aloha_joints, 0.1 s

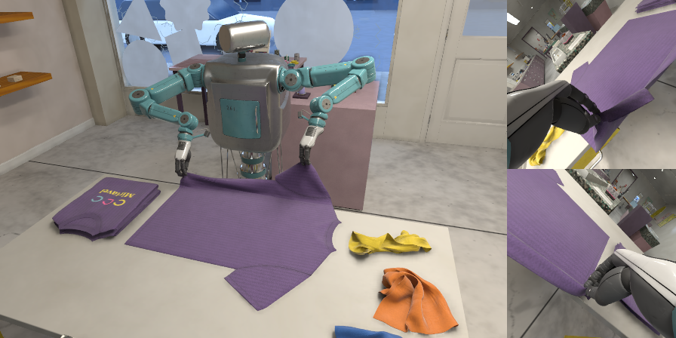R joints 83 41 -97 122 34 -79 89, 475 -130 865, 0 1 -100, 100 1 0, 0, tips 9 45 121, 18 53 123, 4 59 125. L joints 28 103 -32 131 67 -42 41, 413 379 959, 0 0 -100, -99 13 0, 0, tips 17 -46 122, 23 -58 126, 3 -50 123. Torso joints 278. Base. Camera 1656 627 1618, -82 -31 -48, -33 94 -4
[0.497, 1.805, -0.565, 2.291, 1.177, -0.729, 0.721, 0.00, 0.017, -0.046, 0.122, 0.023, -0.058, 0.126, 0.003, -0.050, 0.123, 1.450, 0.714, -1.687, 2.130, 0.585, -1.382, 1.555, 0.00, 0.009, 0.045, 0.121, 0.018, 0.053, 0.123, 0.004, 0.059, 0.125, 0.278, 0.000, 0.000, 0.000]

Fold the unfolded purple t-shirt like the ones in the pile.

[0.486, 1.700, -0.454, 2.245, 1.189, -0.863, 0.696, 0.01, 0.019, -0.072, 0.107, 0.019, -0.034, 0.115, 0.004, -0.044, 0.119, 1.456, 0.713, -1.680, 2.110, 0.598, -1.370, 1.538, 0.00, 0.019, 0.070, 0.108, 0.020, 0.037, 0.115, 0.005, 0.046, 0.120, 0.278, 0.000, 0.000, 0.000]
